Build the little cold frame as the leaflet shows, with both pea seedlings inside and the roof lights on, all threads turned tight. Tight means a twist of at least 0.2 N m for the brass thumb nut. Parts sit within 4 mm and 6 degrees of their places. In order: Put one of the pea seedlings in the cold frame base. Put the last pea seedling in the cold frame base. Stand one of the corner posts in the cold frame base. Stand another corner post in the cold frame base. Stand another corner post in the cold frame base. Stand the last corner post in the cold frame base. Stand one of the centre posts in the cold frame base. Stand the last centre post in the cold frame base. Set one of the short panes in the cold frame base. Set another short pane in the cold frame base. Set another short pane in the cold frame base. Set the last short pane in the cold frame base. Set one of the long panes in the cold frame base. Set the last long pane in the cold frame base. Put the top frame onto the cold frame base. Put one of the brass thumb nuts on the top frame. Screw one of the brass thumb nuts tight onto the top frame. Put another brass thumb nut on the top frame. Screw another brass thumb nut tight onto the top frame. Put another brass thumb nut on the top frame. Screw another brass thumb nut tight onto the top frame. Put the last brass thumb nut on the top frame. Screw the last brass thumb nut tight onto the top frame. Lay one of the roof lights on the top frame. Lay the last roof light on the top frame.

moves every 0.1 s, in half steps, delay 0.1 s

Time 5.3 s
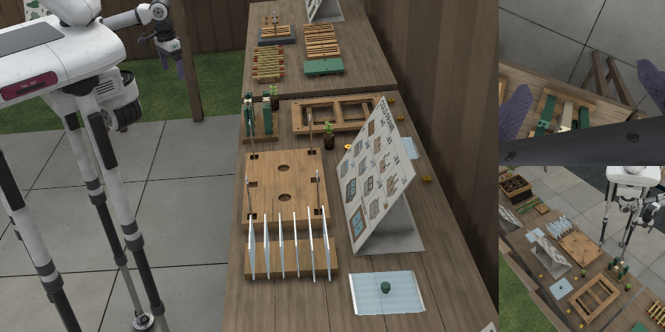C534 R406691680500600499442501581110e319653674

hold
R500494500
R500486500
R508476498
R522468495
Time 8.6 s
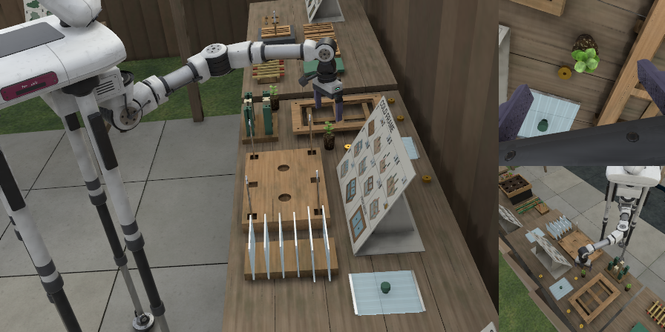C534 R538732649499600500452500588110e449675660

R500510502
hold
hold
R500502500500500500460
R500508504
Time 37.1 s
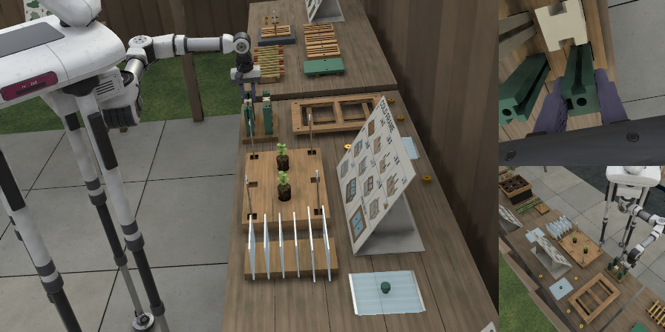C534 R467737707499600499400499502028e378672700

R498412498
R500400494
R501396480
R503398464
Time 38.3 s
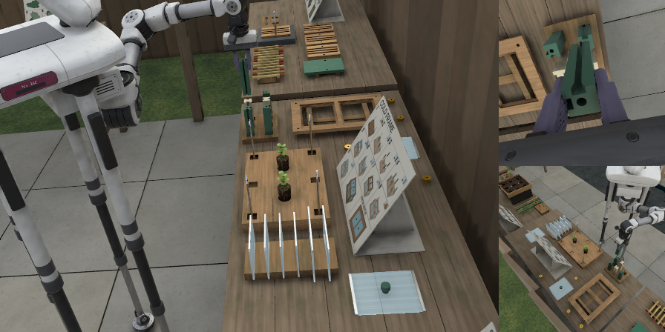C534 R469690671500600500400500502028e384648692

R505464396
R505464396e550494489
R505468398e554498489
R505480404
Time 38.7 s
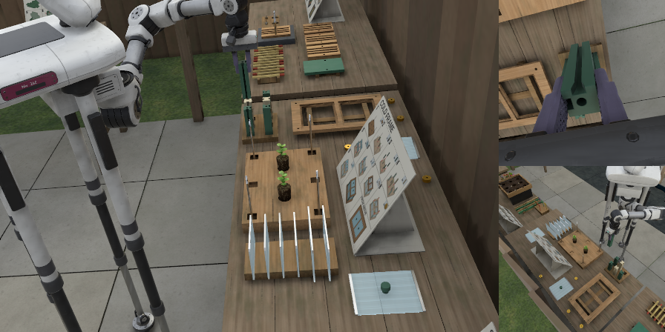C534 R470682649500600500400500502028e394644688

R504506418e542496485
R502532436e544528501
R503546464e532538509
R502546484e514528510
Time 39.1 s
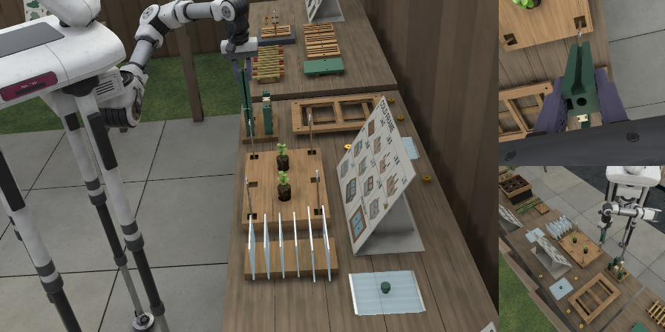C534 R471685633499600500400499502028e403647687

R500532494500500498500
R500516498
hold
hold
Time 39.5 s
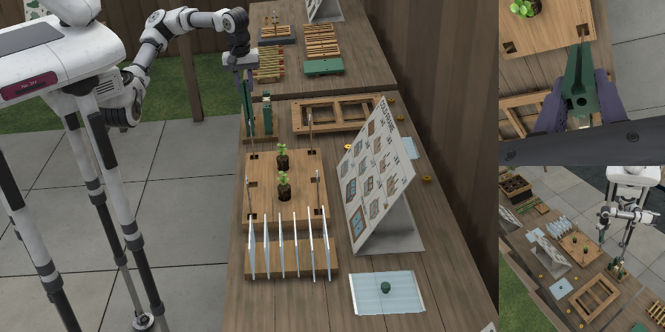C534 R471691631500600500400500502028e403649688

hold
R500506502500500502500
R500512502498500502500
R502522502
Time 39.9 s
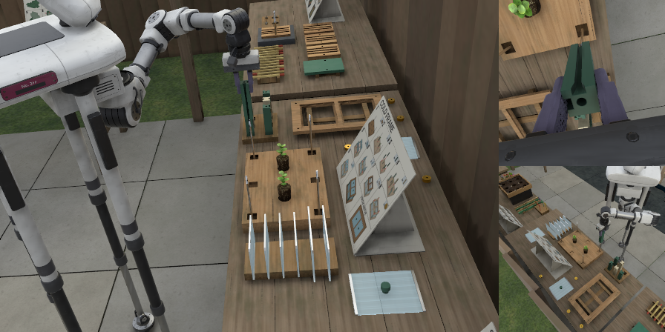C534 R471692632499600500400499502028e403650688

R500528500
R500540500
R500552500
R500570500
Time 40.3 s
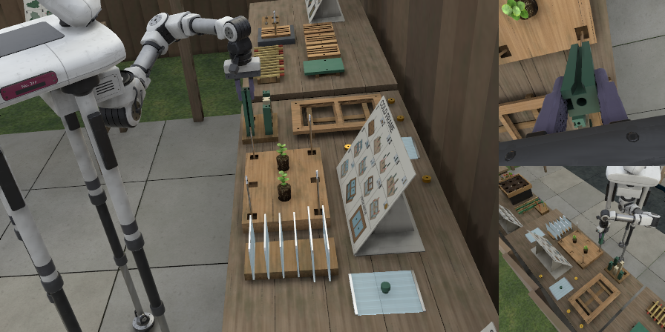C534 R471703632499600500400499502028e404654690

R500582500
R500584500
R500578500
R500564500
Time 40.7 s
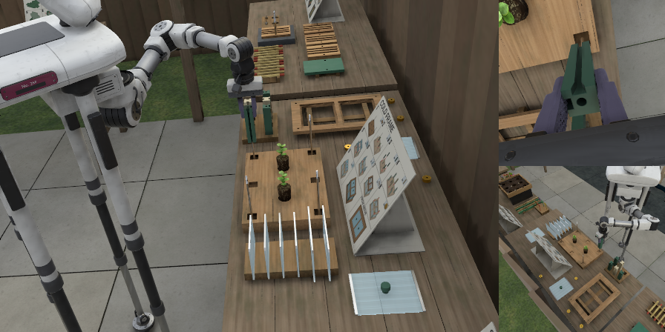C534 R471718632499600500400499502028e405662692

R500546500
R500526500
R500514500
hold
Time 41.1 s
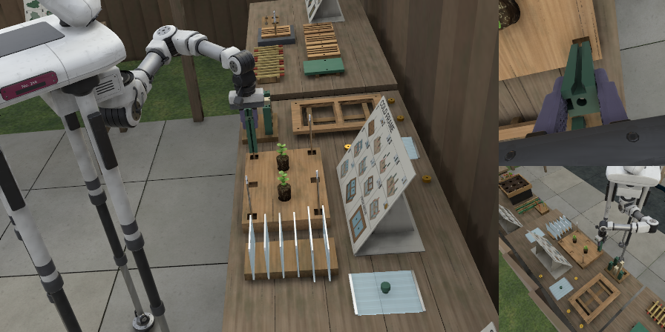C534 R471725632499600500400499502028e405665693

hold
hold
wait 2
R500504500
R498512500
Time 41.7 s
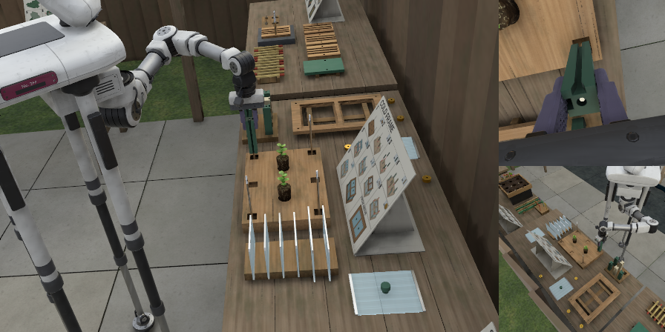C534 R471726632499600500400499502028e405665693

R498518500
R500520500
R500516500
R500510500
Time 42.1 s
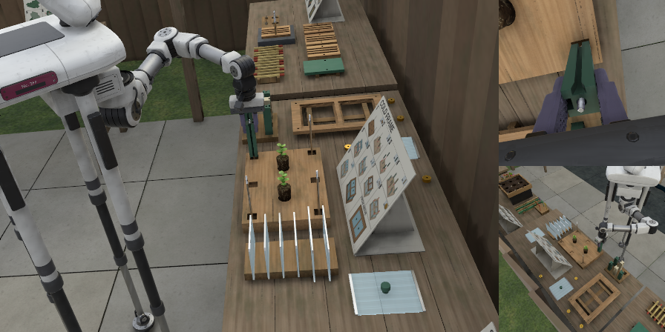C534 R471730632499600500400499502028e405667693

R500504500
R500504500
R500504500
R500506500
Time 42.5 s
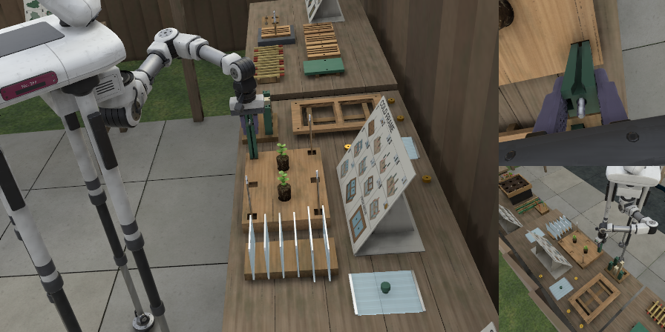C534 R471731632499600500400499502028e405667693

hold
R500506500
R500508500
R500510500
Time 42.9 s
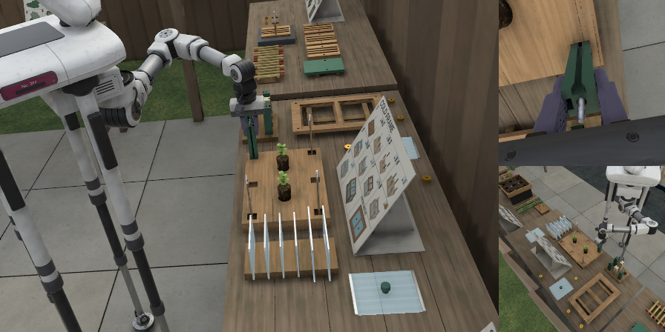C534 R471733632499600500400499502028e406668693

R500512500
R500512500
hold
R500502500
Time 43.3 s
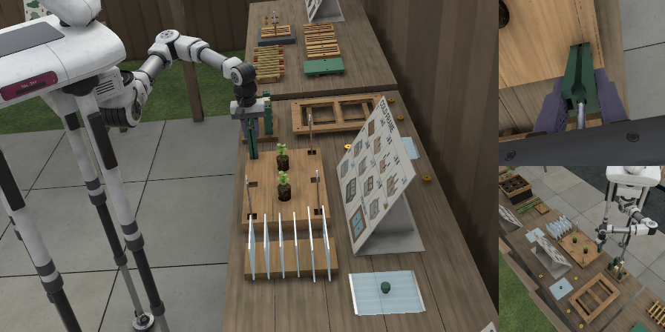C534 R471734632499600500400499502028e406669693

hold
hold
R500502500500500500516
hold
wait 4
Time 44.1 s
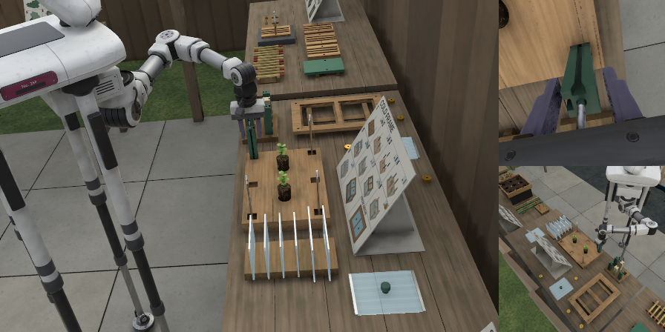C534 R471735632499600500400499502044e406669693

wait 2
R500492500
R500480500
R500462506
R502448518
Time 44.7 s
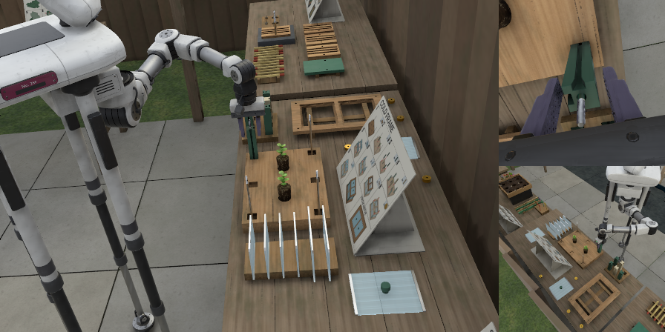C534 R471729632499600500400499502044e405667693

R507448544
R514456570
R516472590
R519486600
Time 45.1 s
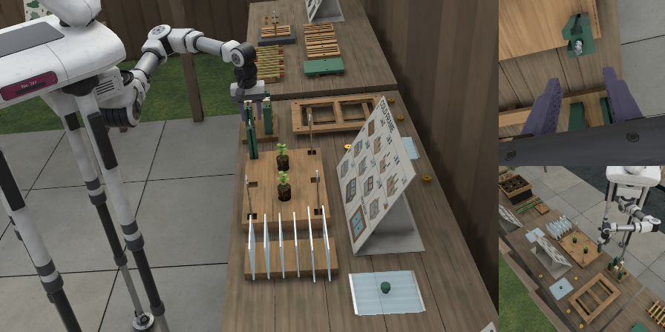C534 R474721645499600499400499502044e398664695

R519492606
R521492605
R519492606
R519492606
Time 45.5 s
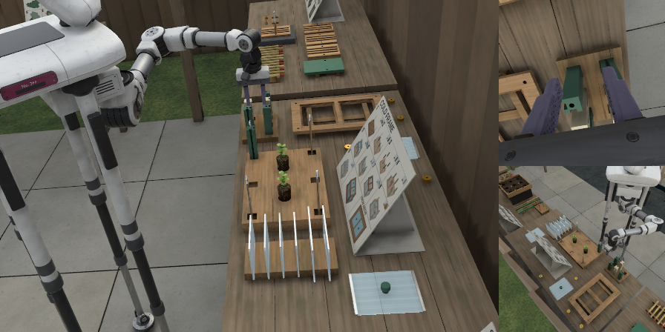C534 R478719668499600499400499502044e393666697

R519492606502500498500
R519490606
R519490606
R521494599502498500500
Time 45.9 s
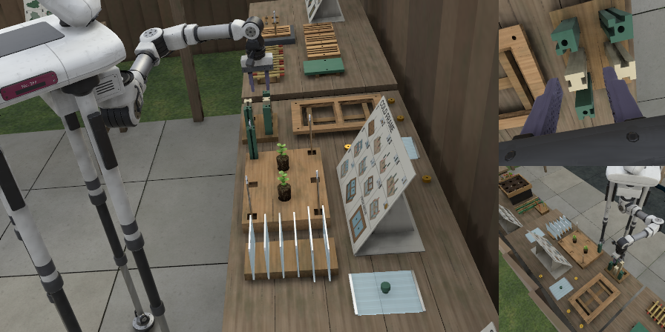C534 R482717691500600499400500502044e392667697

R518510588
R514528572
R509538544
R505540520
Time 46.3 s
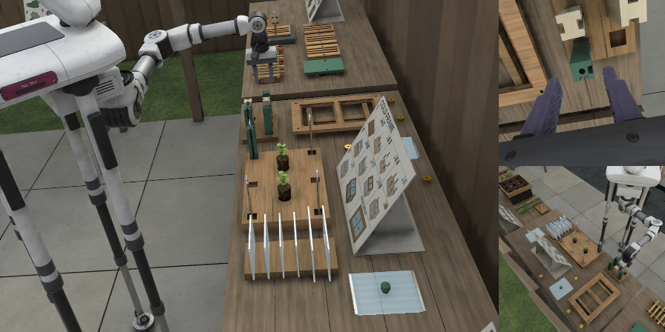C534 R484722706499600499400499502044e395671697

R502528506
R500516502
hold
hold
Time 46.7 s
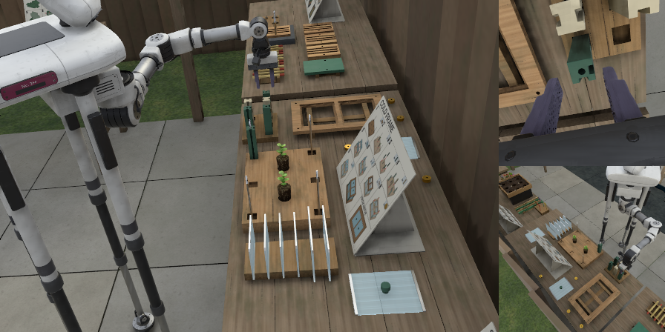C534 R485726707500600500400500502044e395673697

hold
R502506500
R502516500
R500528500
R500538500500500502500
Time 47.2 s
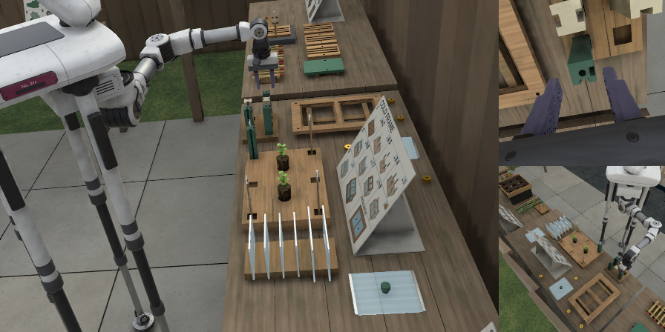C534 R485729707500600500400500502044e395674697

R500544500
R500542500
R500534500
R500526500
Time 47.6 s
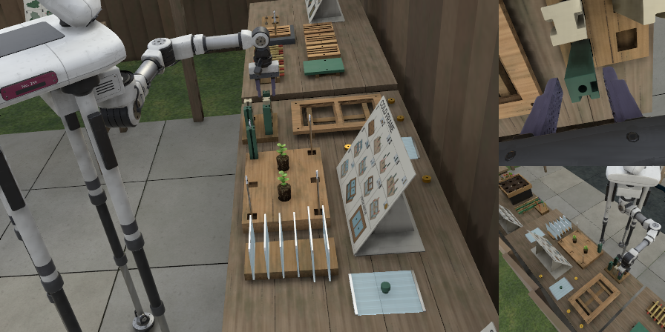C534 R485737707499600500400499502044e396678698

R500516500
R500508500
hold
hold
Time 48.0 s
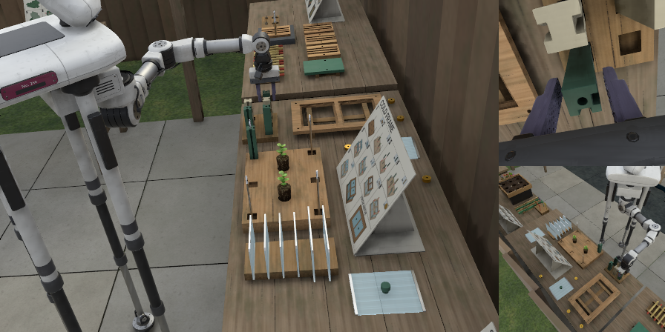C534 R485740707499600500400499502044e396679698

R500500500
hold
R500500500498500500460
R500500500498500500460
R500500500500500500460
hold
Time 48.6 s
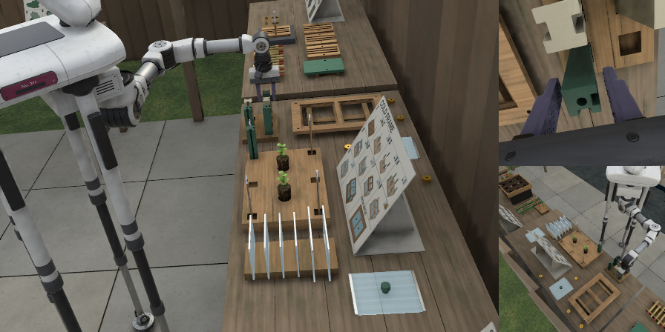C534 R485741707499600499400499502043e396679698

R500500500500500500464
hold
hold
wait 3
R500492500
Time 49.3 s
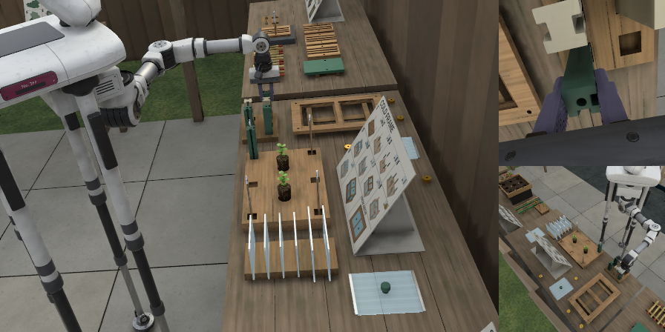C534 R485741707499600499400499502028e396679698

R500478500
R500454500
R500434500
R502414496500498500500
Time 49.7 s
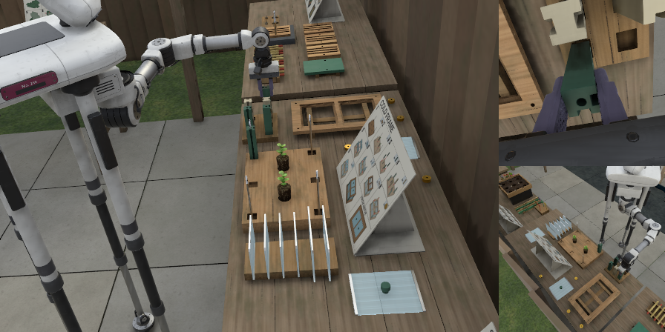C534 R485732707499600499400499501028e396675697

R504400490500494500500
R508396482500490500500
R511396474500486500500
R519400461500478500500
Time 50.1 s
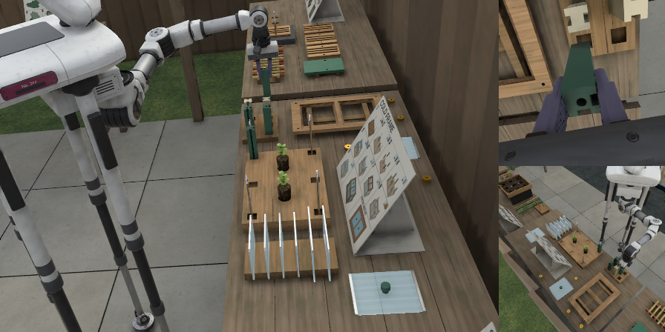C534 R486710703499600499400499494028e398664695

R525408447500470500500
R532422433500462500500
R536438423500454500500
R542456413500448500500
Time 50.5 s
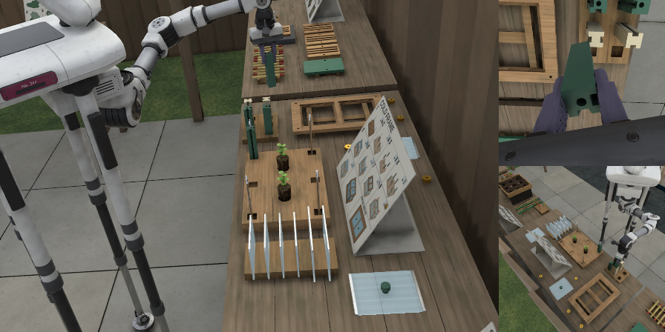C534 R493693690499600500405499467028e405654689

R546468407500446500500
R545478403498444500500
R545484403498442498500
R547486403500442498500
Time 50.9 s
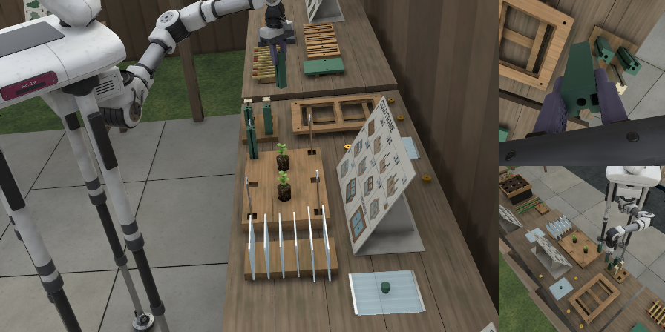C534 R504687667500600500431499428028e416648681

R547484403500442500500
R547484401500442500500
R545486403500442498500
R544486407500446498500
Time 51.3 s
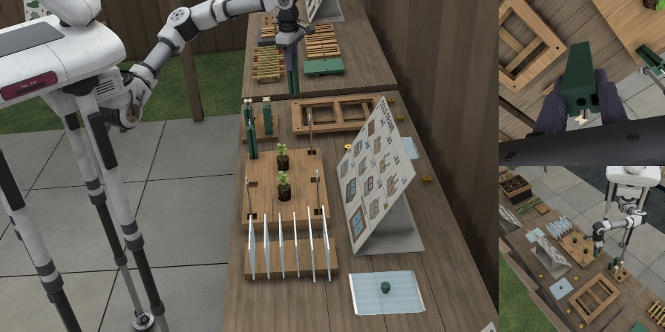C534 R512684648499600500462500408028e427644670

R542488415500450500500
R536502429498456500500e547516461
R527520443498466498500e537528479
R515536468500480500500e520526493
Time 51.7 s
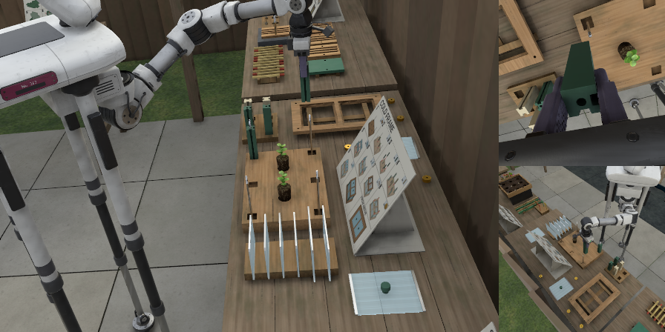C534 R520685632499600500493500400028e437646661

R508540484500490500500
R504530496
R500516500
R500506500
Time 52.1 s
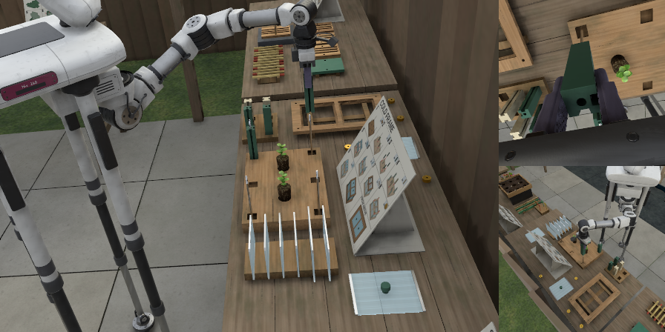C534 R521691630499600500498500400028e438649662

hold
hold
hold
R498504500
R496512502
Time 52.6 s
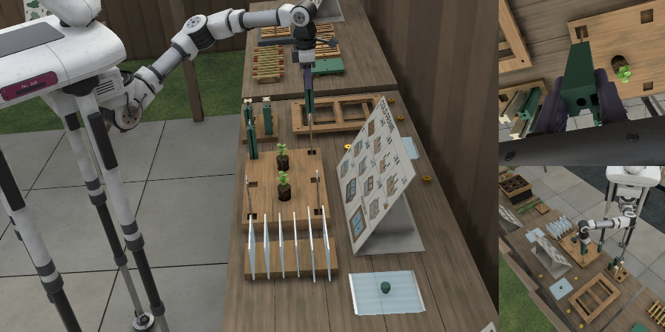C534 R521692630499600500498500400028e438649662

R498522502
R500530500
R500542498
R500552500
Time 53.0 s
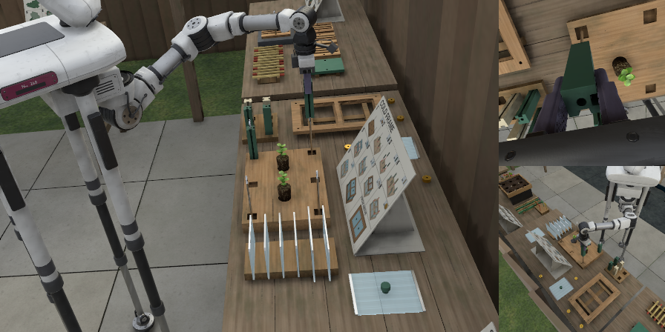C534 R521700630499600500497500400028e438652664

R500568502
R500582502
R500586500
R500580498
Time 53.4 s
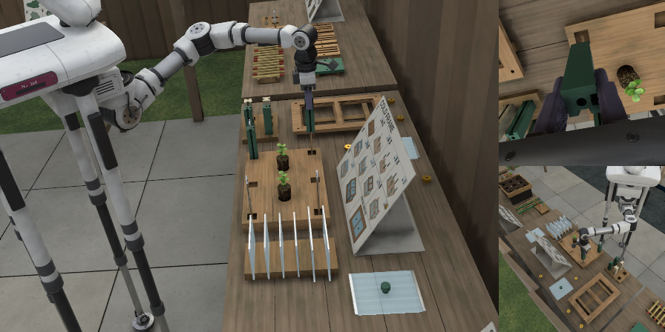C534 R521714631499600500497500400028e439659667

R500564498
R500548500
R500528500
R500514500
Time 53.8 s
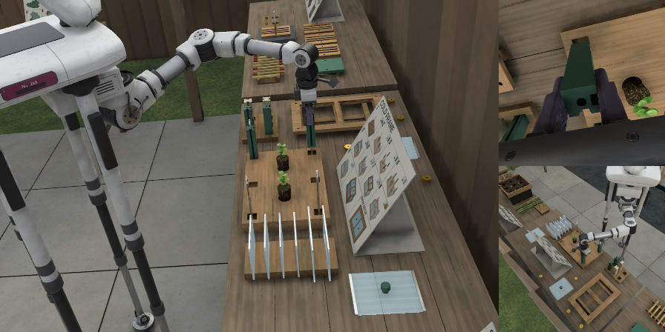C534 R521725630499600500497500400028e439664668

hold
hold
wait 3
R500506500
R500512502
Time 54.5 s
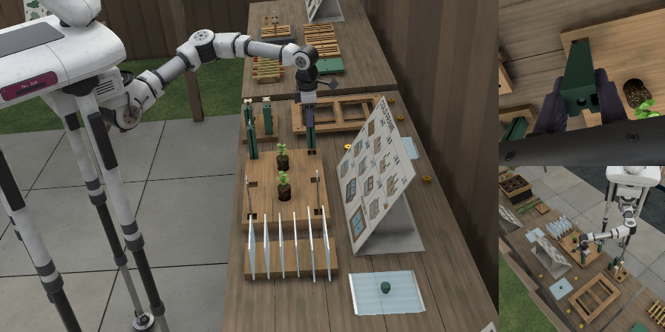C534 R521726630499600500497500400028e439664669

R498518502
R498520500
R500516500
R500510500
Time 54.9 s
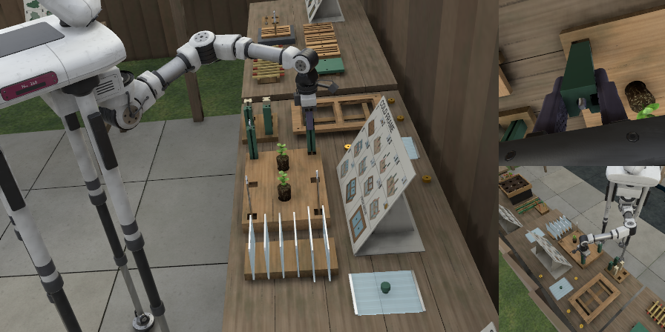C534 R520730630499600500497500400028e439666669

R500506500
R500504500
R500504500
R500504500
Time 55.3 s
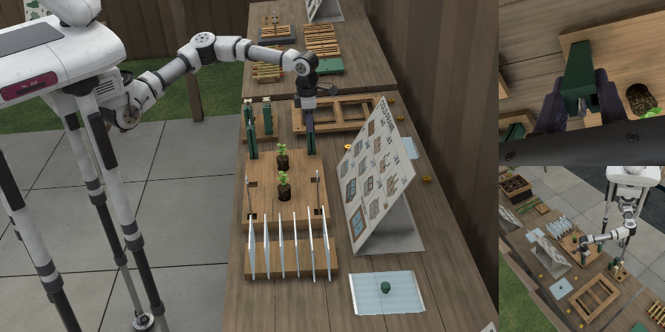C534 R520731630499600500497500400028e439666669

R500506500
R500506500
R500508500
R500510500
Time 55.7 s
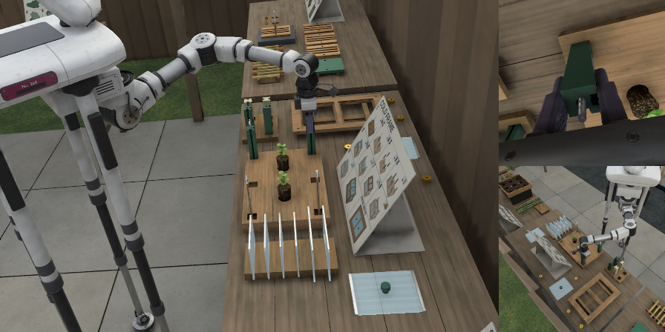C534 R520733631499600500497500400028e440667669

R500512500
R500512500
R500508500
hold
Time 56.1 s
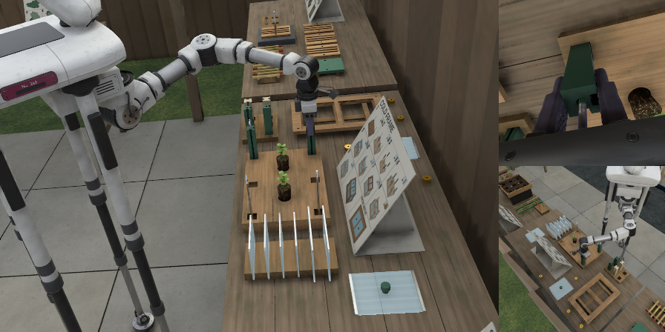C534 R520735631499600500497500400028e440668669

hold
R500502500500500500516
hold
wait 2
R500502500
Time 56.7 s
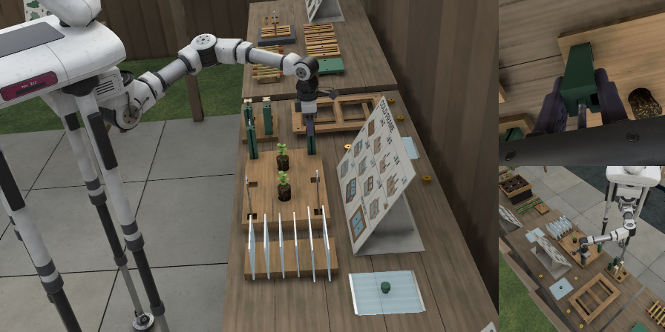C534 R520735631499600500497500400044e440668669

hold
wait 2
R500490500
R500478500
R496456504
